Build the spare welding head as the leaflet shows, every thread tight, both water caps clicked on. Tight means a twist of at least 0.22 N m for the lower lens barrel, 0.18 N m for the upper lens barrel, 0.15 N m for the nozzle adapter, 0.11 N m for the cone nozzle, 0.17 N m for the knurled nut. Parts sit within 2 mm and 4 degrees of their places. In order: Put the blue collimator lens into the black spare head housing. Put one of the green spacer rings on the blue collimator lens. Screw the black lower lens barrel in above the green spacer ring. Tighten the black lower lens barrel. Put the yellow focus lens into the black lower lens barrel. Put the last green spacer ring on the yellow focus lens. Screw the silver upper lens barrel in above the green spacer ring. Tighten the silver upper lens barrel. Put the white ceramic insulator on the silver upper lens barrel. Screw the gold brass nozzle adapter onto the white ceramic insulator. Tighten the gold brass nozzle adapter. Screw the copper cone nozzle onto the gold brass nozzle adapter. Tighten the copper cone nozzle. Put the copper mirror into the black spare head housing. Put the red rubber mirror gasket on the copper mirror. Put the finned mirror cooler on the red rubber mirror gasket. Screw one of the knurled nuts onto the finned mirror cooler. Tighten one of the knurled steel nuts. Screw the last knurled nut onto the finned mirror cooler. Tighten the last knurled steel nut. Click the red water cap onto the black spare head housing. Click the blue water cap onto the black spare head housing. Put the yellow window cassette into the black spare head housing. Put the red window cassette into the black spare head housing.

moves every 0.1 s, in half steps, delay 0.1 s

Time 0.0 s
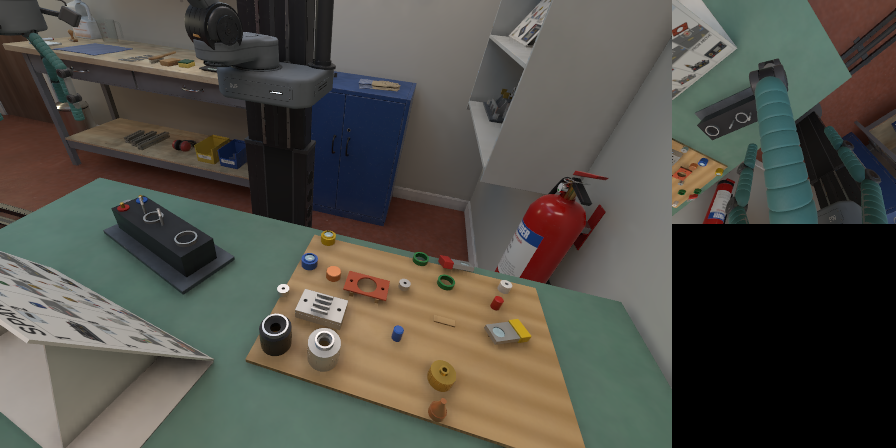C537 R367554402500600500404500527128e402460445

hold
B500503500
B500510500
B500521500
B500532500
B500542501
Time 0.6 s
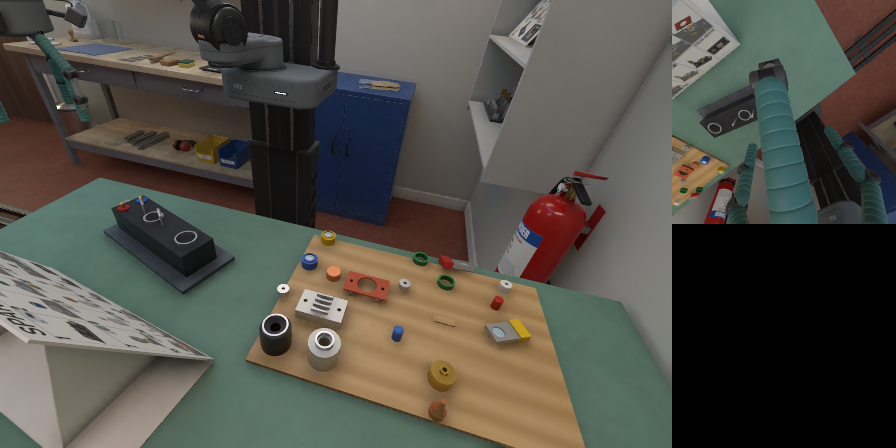C537 R372554401500600500404500527128e406461444

B501550501
B501556501
B500562500
B500565500
B501568501
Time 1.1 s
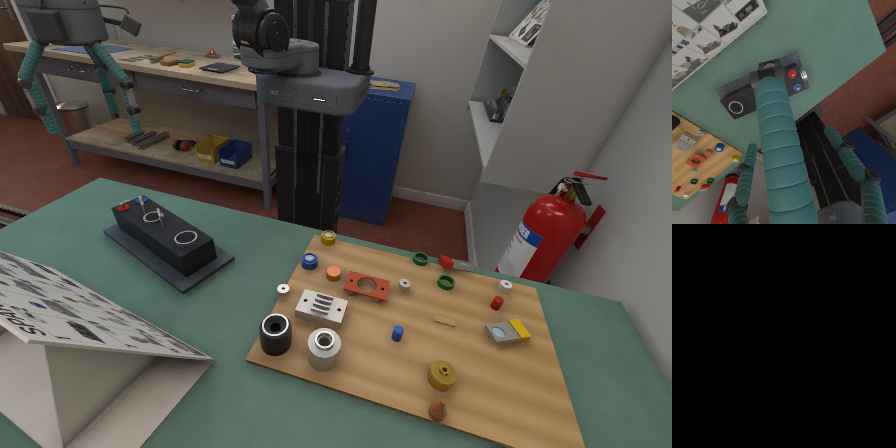C537 R401554392500600500404500527128e432461436

B501568501
B500565501
B500562501
B501557501
B501552500
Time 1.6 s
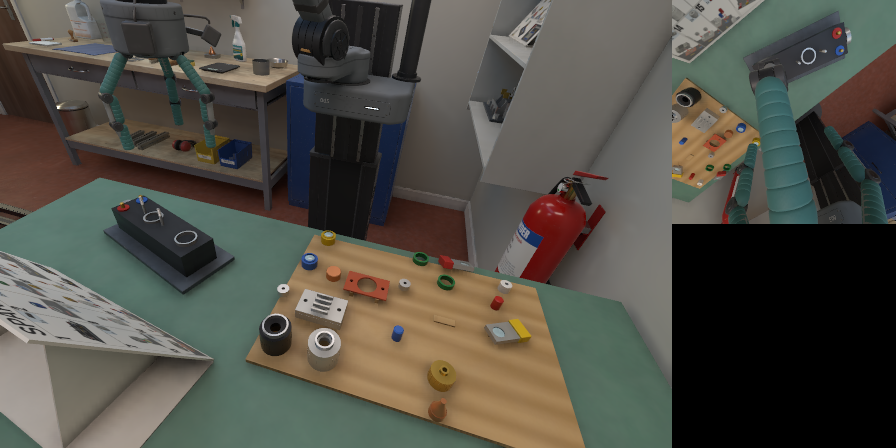C537 R436554382500600500404500526128e467460426

B500545500
B500535500
B501525501
B500515500
hold
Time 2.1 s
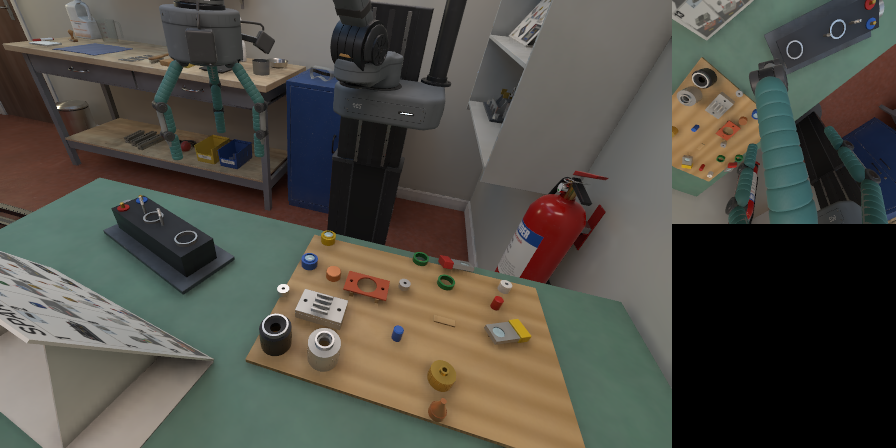C537 R456554376500600500403500526128e489460420

hold
hold
hold
hold
hold
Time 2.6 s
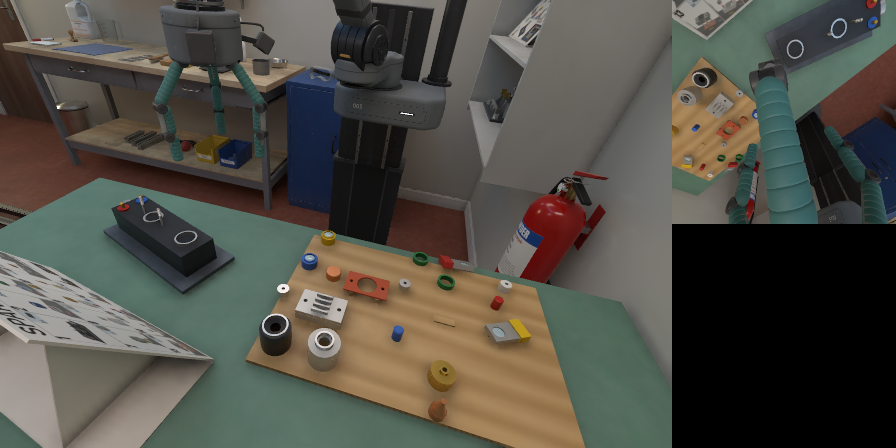C537 R455554376500600500404500526128e490460419

hold
hold
R512516501500498500460
R529534500500496500460
R549554498500492500460
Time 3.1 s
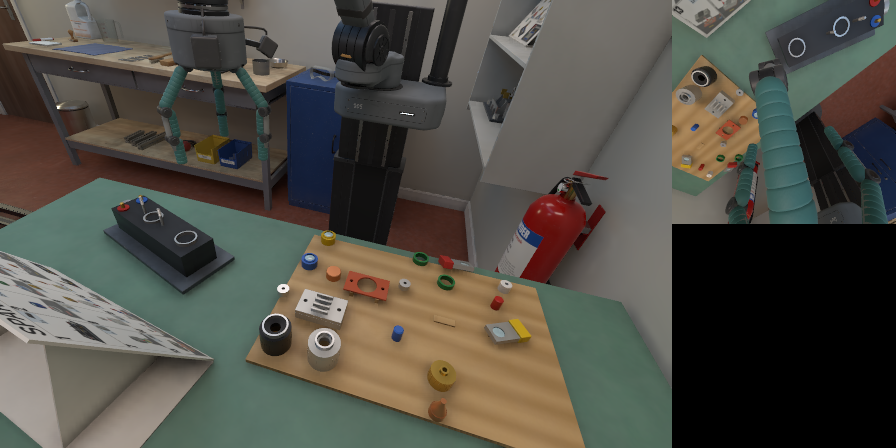C537 R457557376500600500403500525127e491460419

R562570499500488500460
R567578500500486500460
R567580500500484500460
R567580500500484500500
R567582500498484500500
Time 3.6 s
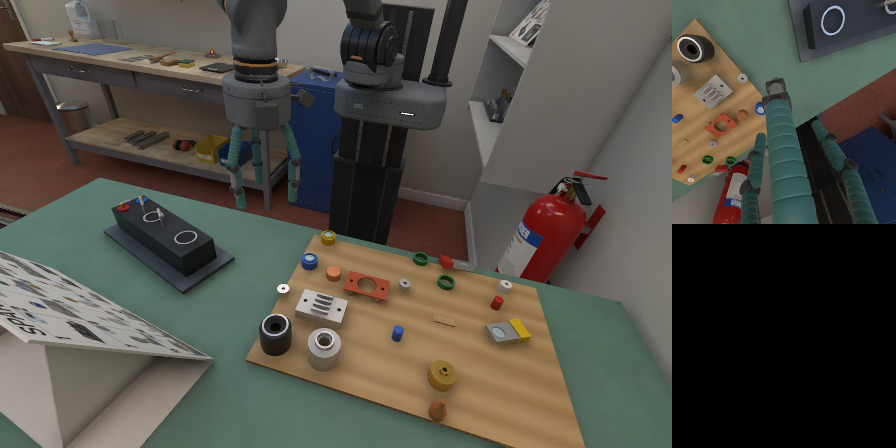C537 R474577376500600501401500513086e497462413

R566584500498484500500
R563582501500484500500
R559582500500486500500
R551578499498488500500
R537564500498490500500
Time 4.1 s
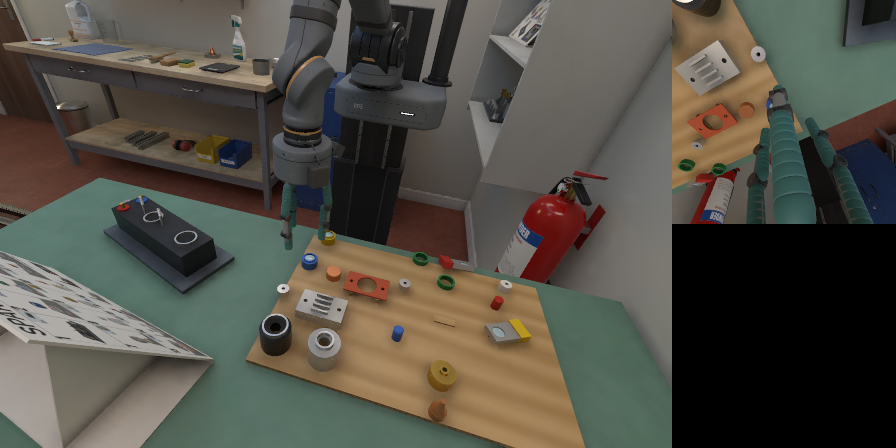C537 R491599377500600501400500499069e501471401

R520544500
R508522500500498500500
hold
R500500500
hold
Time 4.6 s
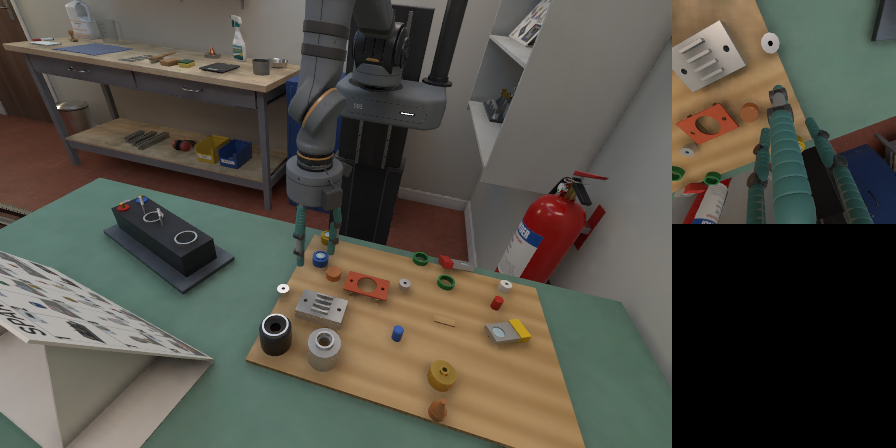C537 R495608376500600500400500495069e503478394

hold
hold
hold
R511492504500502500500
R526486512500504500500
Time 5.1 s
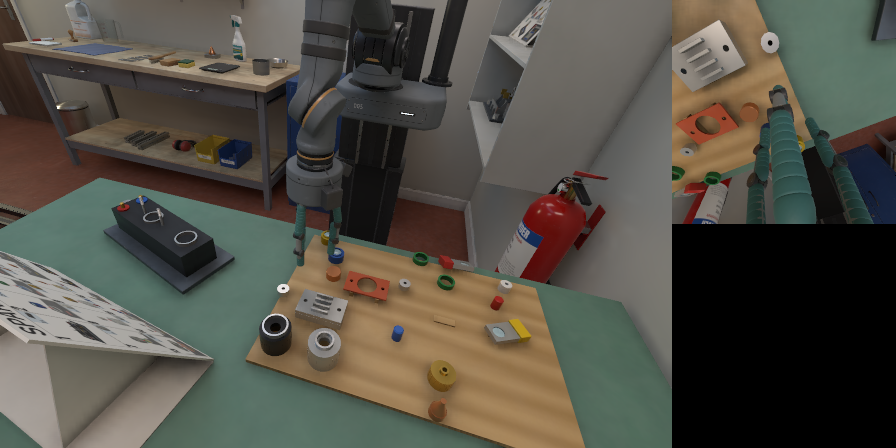C537 R495608377500600500400500496069e503478394

R545490520500512500500
R556498524500518500500
R547506520500514500500
R532512513
R515510505
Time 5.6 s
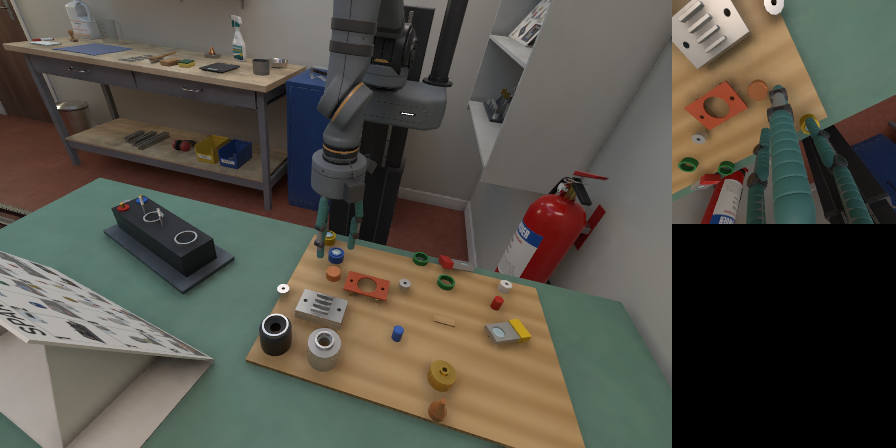C537 R507607382500600500400500506069e510475394

hold
R500500500
hold
R500502500500502500481
R503514503
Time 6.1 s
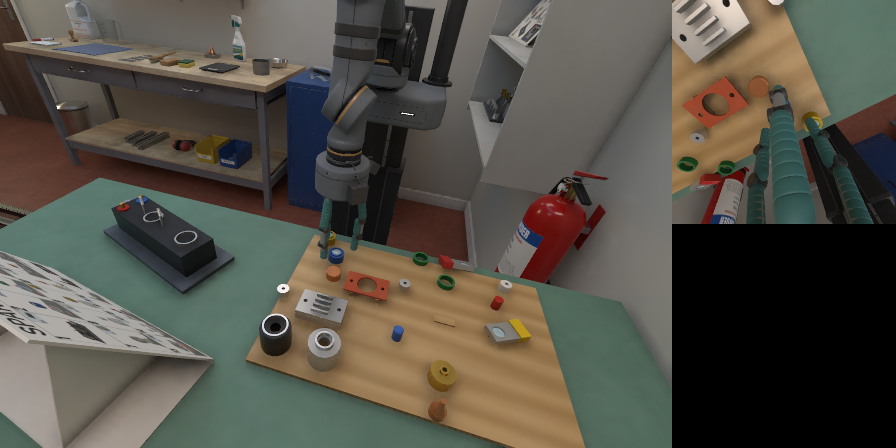C537 R508608382500600500400500506069e512476393

R507528504500500500500
R508532502
R504526501
R500516502
hold
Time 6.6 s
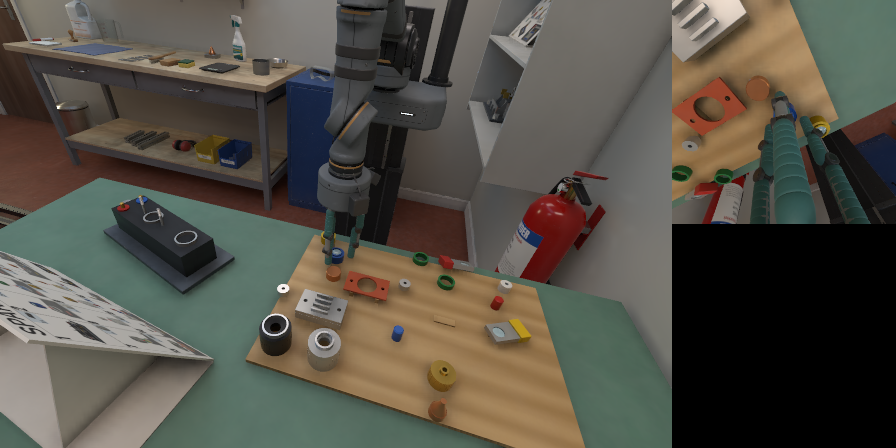C537 R509614383500600500400500507050e511481390

R500500500
R502498500500500500479
hold
R500500500
hold
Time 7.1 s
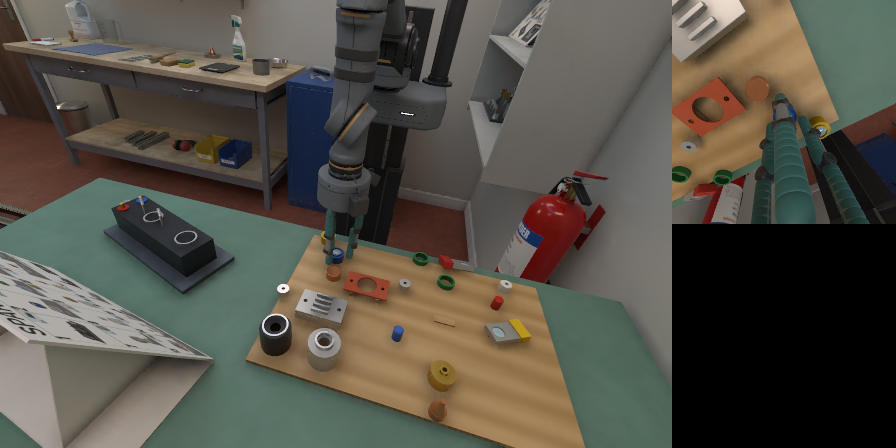C537 R509614383500600500400500507040e511482389

hold
hold
hold
hold
R498480500
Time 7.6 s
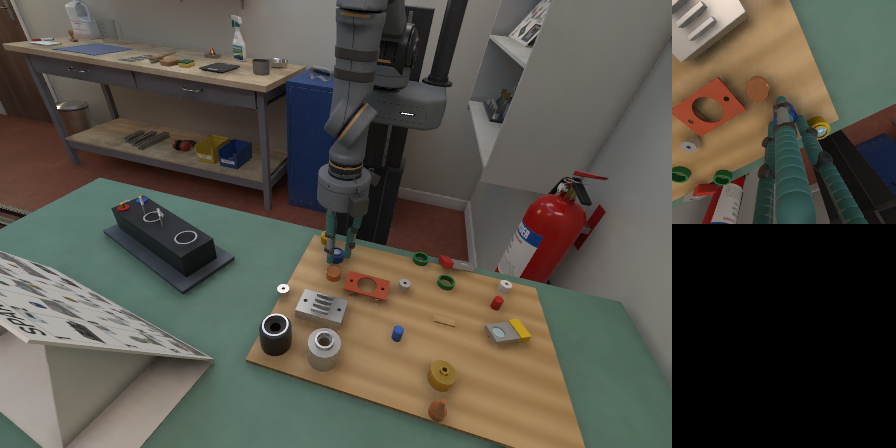C537 R509614383500600500400500507034e511482389

R492460498
R472444498
R446440495
R422444492
R406452490
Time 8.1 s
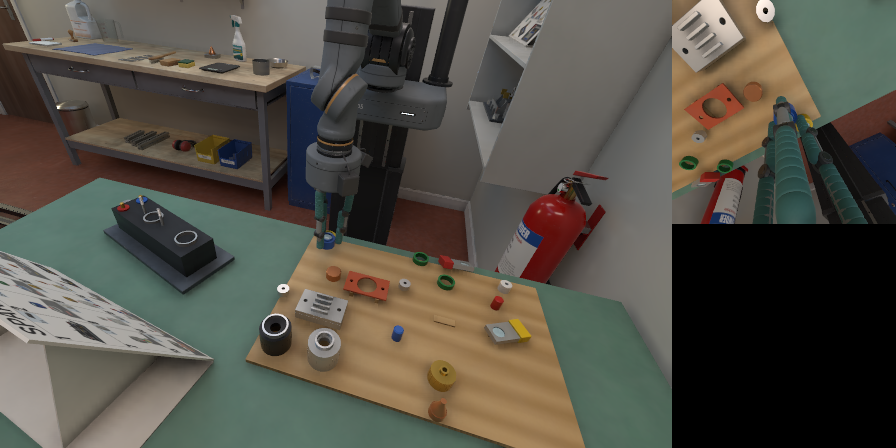C537 R501602382500600500400500507034e509473397

R398460489500498500500
R396464488
R396470490
R394474490
R392478489
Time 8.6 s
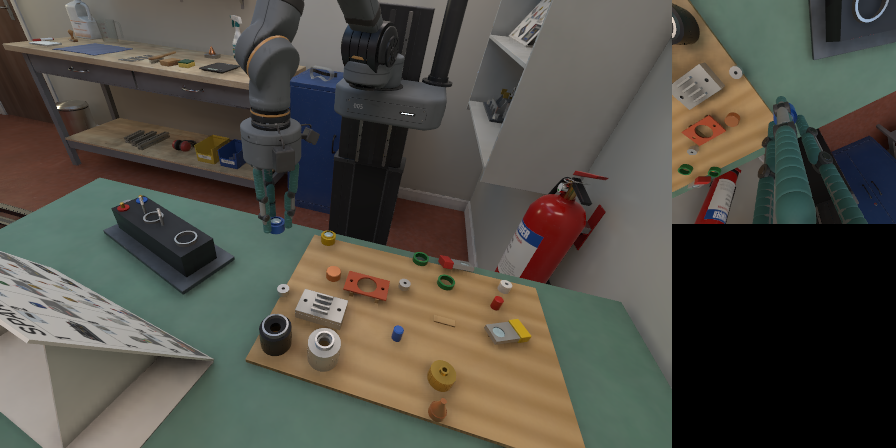C537 R474592379501600500400501506034e493469406

R390480487
R392486487
R394492488
R396500490498498502500
R404510490
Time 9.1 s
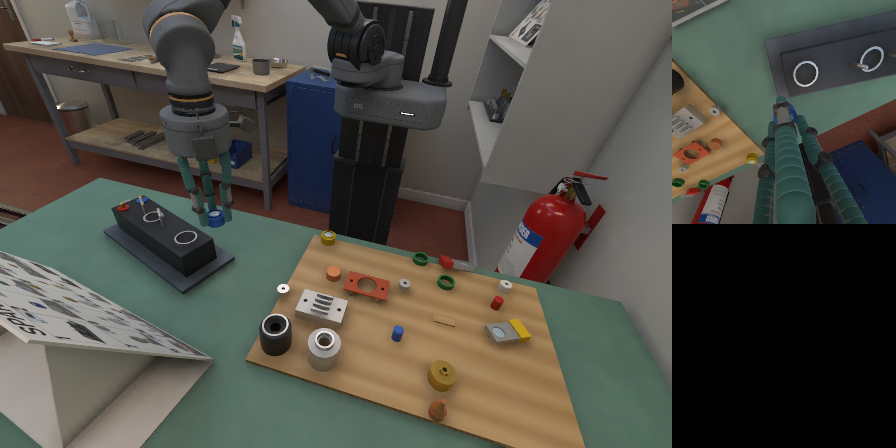C537 R445588375501600501400501506034e476475409

R432520492
R460524496
R486516497
hold
hold
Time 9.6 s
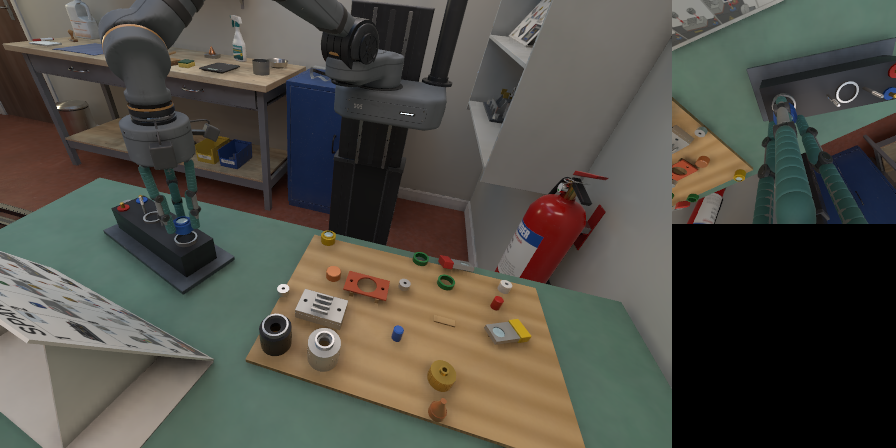C537 R432592374500600500400500505034e465485409

hold
R498510500
R496522499
R498524500
R500518500
